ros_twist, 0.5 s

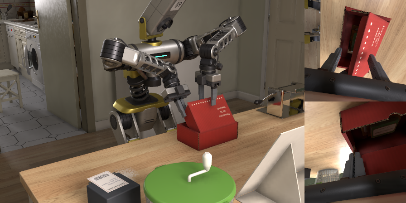R 406 -80 896, 61 1 -79, 2 100 3, 2. L 423 26 940, -1 0 -100, 100 1 -1, 64. Base. Camera 1569 -971 1397, -81 51 -29, 54 84 -3

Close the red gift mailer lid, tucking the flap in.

right_twist: {linear: {x: 0.000, y: 0.001, z: 0.000}, angular: {x: 0.00, y: 0.00, z: 0.00}}
right_gripper: {position: 0.000}
left_twist: {linear: {x: 0.001, y: -0.001, z: -0.027}, angular: {x: 0.00, y: -0.01, z: -0.01}}
left_gripper: {position: 0.064}
cmd_vel: {linear: {x: 0.000, y: 0.000}, angular: {z: 0.000}}
